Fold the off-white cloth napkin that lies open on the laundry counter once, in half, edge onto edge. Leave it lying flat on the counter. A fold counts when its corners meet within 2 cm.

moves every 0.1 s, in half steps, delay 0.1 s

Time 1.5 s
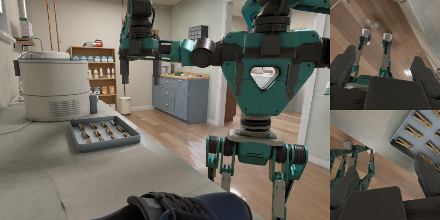C513 R481519414500600500404500529094e463488481 L555519367500600500404500529094e627477361

hold
R500500497
R498504490500502500500
R496512475501508499500
R493520456503512500500
R491530441501514501500
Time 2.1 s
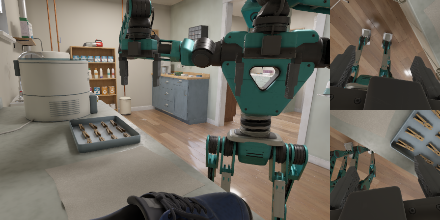C513 R481520412501600501405500531094e463486479 L555519367500600500404500529094e627477361

R492540428500516500500e498470442
R495552418500518500500e499476429
R499566414499516501500e503482422
R505574413497514503500e505492419
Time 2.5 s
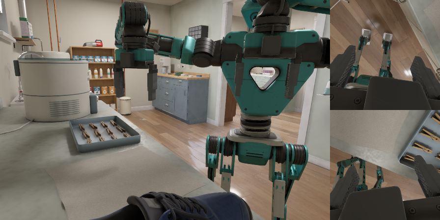C513 R479529396500600502410499543094e462479466 L555519367500600500404500529094e627476361

R510578420497512500500
R516576431497510500500
R517568445497508500500
R515552460496506499500
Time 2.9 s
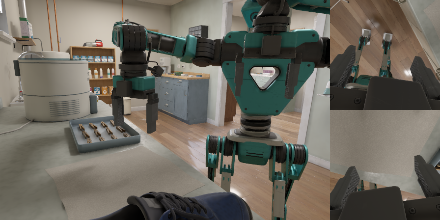C513 R481545379500600502414499551094e464479449 L555519367500600500404500529094e627476361

R510532477
R505514491
hold
hold
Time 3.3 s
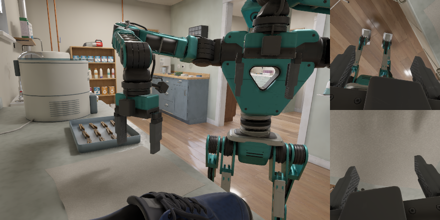C513 R484553373500600500415500553094e466480442 L555519367500600500404500529094e627476361

R500530500
R500562500
R500570500
R500558500
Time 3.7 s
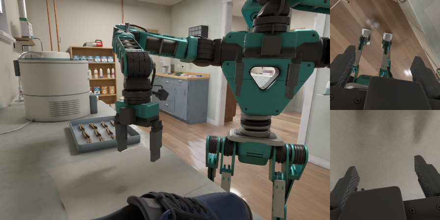C513 R484560373500600500415500553094e466483441 L555519367500600500404500529094e627476361

R500538500
R499522499
hold
hold
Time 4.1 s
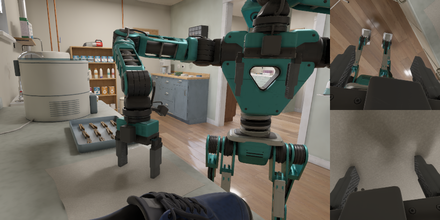C513 R484569373500600500415500553094e466486439 L555519367500600500404500529094e627476361

hold
hold
R512506505500502500500
R525504511500506500500
R536504519500510500500
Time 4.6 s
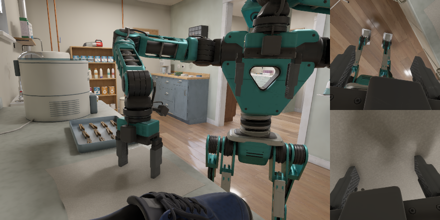C513 R485569373500600500416500554094e466486439 L555519367500600500404500529094e627477361

R544504520500512500500
R544504520501512499500
R542504519501510499500
R536504516500508500500
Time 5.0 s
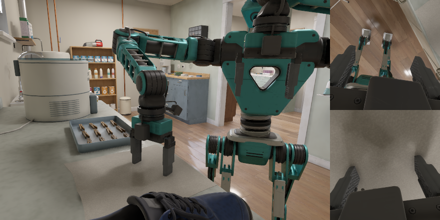C513 R493569377500600500420500560094e466486439 L555519367500600500404500529094e627476361

R528504514500506500500
R516504509501504499500
hold
hold
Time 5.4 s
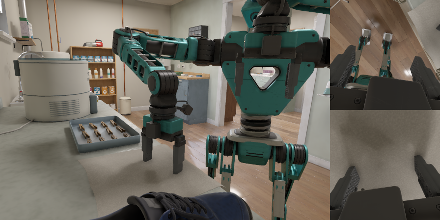C513 R499569379500600500423500564094e466486439 L555519367500600500404500529094e627476361

hold
hold
R501488511504492504500 L489520498502492510494
R503474521512482508497 L477538496503482521489
R501470525516474512500 L474544493504478525500
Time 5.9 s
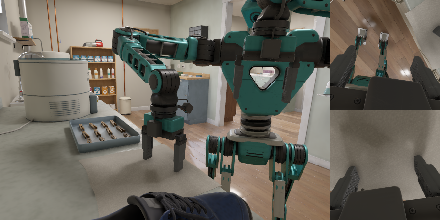C513 R499567381498600502421497561094e466485439 L553523367495600501403495524088e628478360

R500476533516472515500e508476488 L473546494504478525493
R501484538516472515500 L473546494504478525500
R501486538518470513500 L473546494503478527494
R501490538518470513500 L473548494503478527500
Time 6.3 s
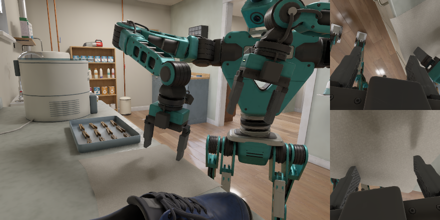C513 R499562388485598513411481541091e467481437 L547533365475597501403475507073e633487358

R501492538518472513500 L474548496504480525494
R499494540518472516500 L476546494504478525500
R499496540518470516500 L476546494503478527500
R499496540518470513500 L477548496503478527497e521544503
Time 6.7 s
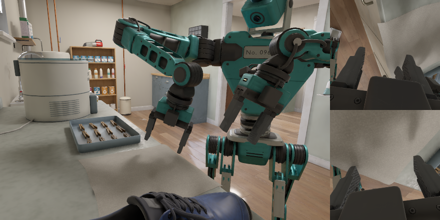C513 R499560397471593521407467516091e469479435 L541543364456590498411457490065e637497357

R499498540518472513500 L477548496504478525500e517544505
R502500540518472513500 L477548496504480525500e517550508
R502500540518470513500 L477548496504480525500e516558512
R501500541518470516500 L481546497504480525500e514558515
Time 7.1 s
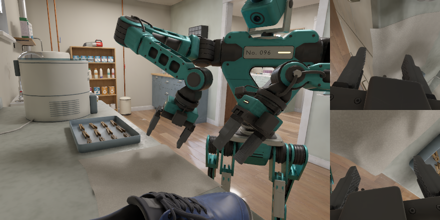C513 R499560406456586525410457490091e471478431 L536554363440580493424440475062e641508358

R499502540518472516500 L486542498504482522500e512552516
R499504540518472513500e513512477 L491526498501488514500
R499506537516474512500
R501504523509484508500
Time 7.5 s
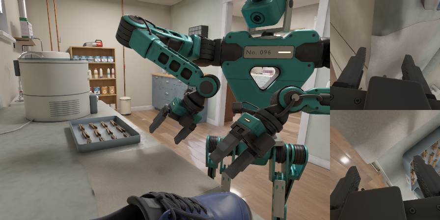C513 R499561415441577524421451464091e474479426 L533561363431571487436432465062e644518361

hold
R500500500
hold
R500504500500500500495 L500504500500500500497
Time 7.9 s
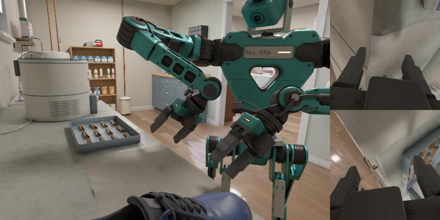C513 R499561417438575524424450459091e475480424 L533561363431571487436432466062e644519361

R497518497 L499518499
R494532495500500500489 L497532497
R491538492 L491538495
R490534491500500500491 L485534489500500500490
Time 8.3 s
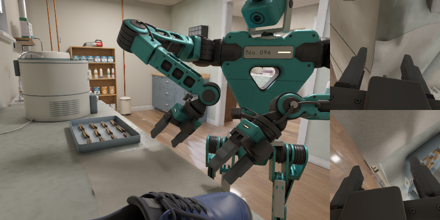C513 R499566416438575524424450459080e475482423 L532566362431571487436432466059e644521362

R485524489 L481524488
R484512491500500500490 L480510490500500500492
R490498496 L488498495
R500486500500500500489 L497486497500500500493e497486495
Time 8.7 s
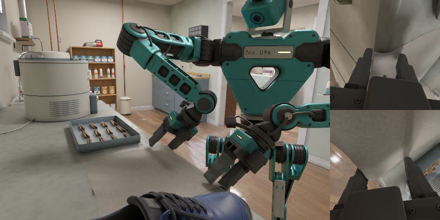C513 R495570414438575524424450459061e475485422 L528570360431571487436432466042e640523364

R506480503 L503482500
R507478504500500500488 L504484501500500500493
R507482504 L503486503
R507488504500500500486 L503488503500500500492
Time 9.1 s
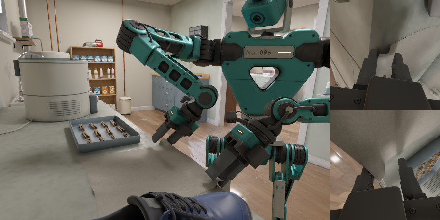C513 R497566415438575524424450459041e474483423 L529567360431571487436432466028e640521363

R507496504 L504496501
R507502504500500500485 L504502501500500500492
R509506505 L504506501
R509506505500500500488 L503506503500500500496
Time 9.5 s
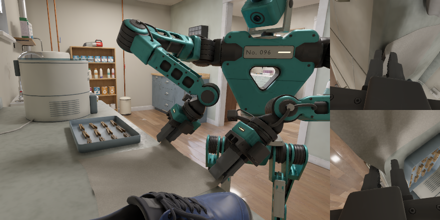C513 R498565415438575524424450459018e475482423 L530566360431571487436432466012e641520362

R509506505 L504506504
R509506505500500500491 L506506503500500500494
R507506504 L506506503
R506504503 L503504503
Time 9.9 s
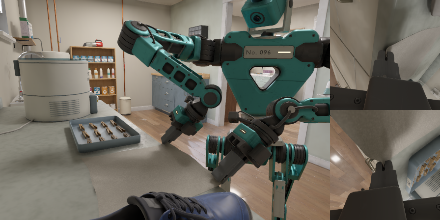C513 R500566417438575524424449459002e476484421 L531567361431571487436432466002e642521363

hold
R501504501
hold
hold
hold
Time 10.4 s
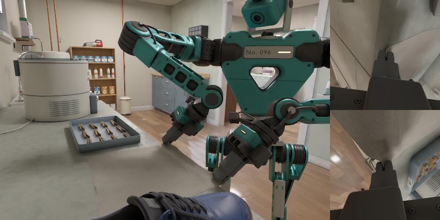C513 R501567417437574524424449459002e476484420 L531568361431571487436432466002e642522363

R497482500504500493500 L497476497
R493458496506500487500 L496448496
R485434492508500485500 L491426498e491454484
R481414491508500485500 L488412495
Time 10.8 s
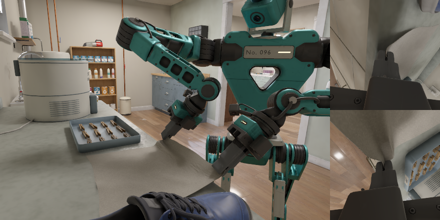C513 R500560416443578526421455458002e474481425 L530560361431571487436432466002e642519362

R483404492506500487500 L487402494
R485402492507500490500 L488398495
R487400494505500494500e496460547 L493398496e488442489
R488400495e501458538 L494400495e490438491
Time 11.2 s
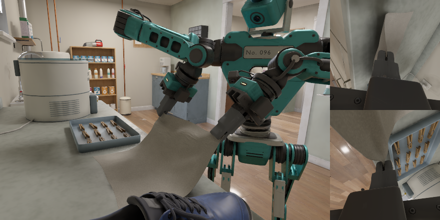C513 R496539414450582529417465456002e469471440 L528538359431571487436432466002e639508359

R493400496 L494400497
R494400497e509462526 L496400499
R496402499e519446527 L499404499
R500406500e530430529 L501408499
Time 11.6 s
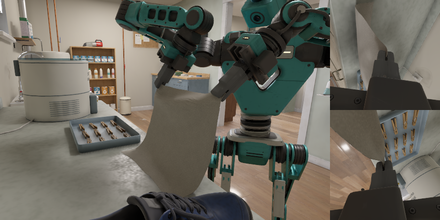C513 R495517414451582530417466456002e469463448 L527516359431571487436432466002e636495357

R501420501e534432528 L500420500
R500436500e531444525 L500436500
R497456497e522462517 L497456497
R496474496e513480509 L494476497
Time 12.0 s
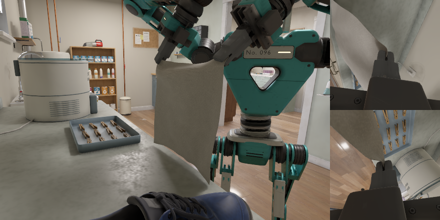C513 R495501414450582530417466456002e476449454 L527499359431571487436432466002e634485358

R488502495e503496503 L488502495
R481526491 L481526488
R472548486 L471550482
R465564479 L461564478
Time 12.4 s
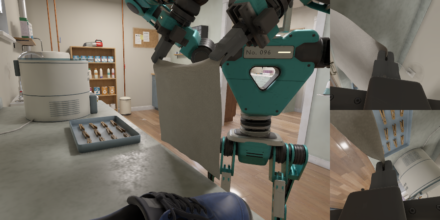C513 R492503412450581530417466456002e477447455 L524501357431571487436432466002e632485358

R461572478 L455570476
R459572477e486528485 L455572476
R461572478e488528484 L456574477
R464572481e481546483 L461574478
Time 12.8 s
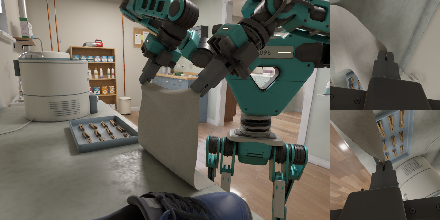C513 R483518407450581530417466456002e473454452 L514517352431572487435432466002e624493360

R465572482e481548483 L464570481
R471570485e485548481 L469568483
R481564488e486544485 L478566488
R490562493e492534485 L487564494
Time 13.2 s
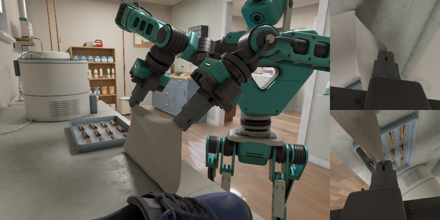C513 R476534404450581530417466456002e469464448 L506533348431572487435432466002e617501363

R504558501e492538485 L501560501
R519556509e492536485 L519558509
R529554515 L531554514
R535550518 L535552518
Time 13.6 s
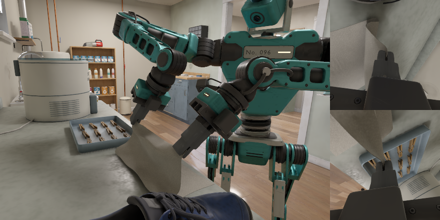C513 R477547404450581530417465456002e467472444 L508547349431571487436432466002e618508364

R534544519 L532546518e532520494
R526536516 L526538516
R515520508e500516492 L516522509
R506506503
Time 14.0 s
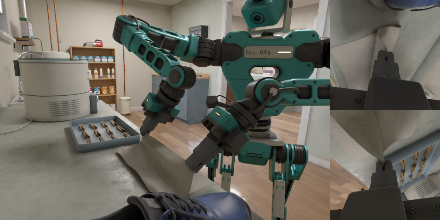C513 R484556408450581530417465456002e468476439 L514556352431571487436432466002e625513363

hold
hold
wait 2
R505510507 L510510509
R511520515 L522520520
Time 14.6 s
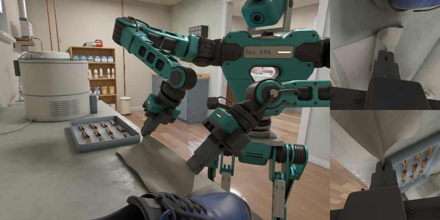C513 R484557408450581530417466456002e467477439 L514556352431571487436432466002e626514363

R515526519 L528528525
R515526519e500520494 L527530527
R514524518e497528500 L524526524
R511518512e497522500 L521522519
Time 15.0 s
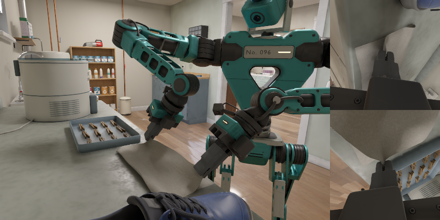C513 R487562412450581530417465456002e467480438 L520562357431571487436431466002e631518363

R508512509e499512499 L513514512
R505508507e500508500 L507508507
L504504504
hold
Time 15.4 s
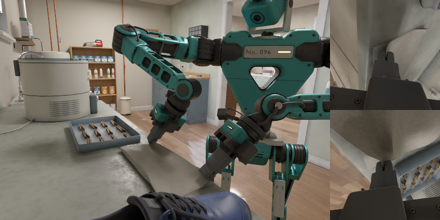C513 R489565414450581530417465456002e467484438 L523565361431571487436432466002e634520363

hold
hold
hold
hold
R500498500500500500512 L499494501500500500512
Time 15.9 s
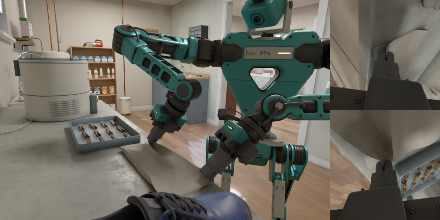C513 R489565414450581530417466456002e467484438 L523565361431571487436432466002e635521363

R500494500500500500526 L499488501500500500526
R500492500 L500488500
R501494501500500500527 L503490500500500500537
R506494503 L506490503
